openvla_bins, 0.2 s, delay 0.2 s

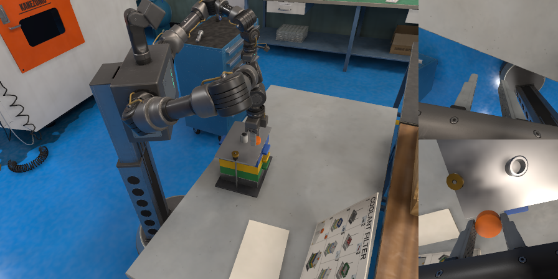R 182 -2 1172, 10 76 64, 40 -62 68, 39. L 219 -361 1590, 9 76 64, -36 62 -69, 35. Base. Camera 1041, -9 -76 -64

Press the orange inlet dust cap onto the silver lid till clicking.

121 118 140 128 128 128 1 128 128 128 128 128 128 82 128 128 128
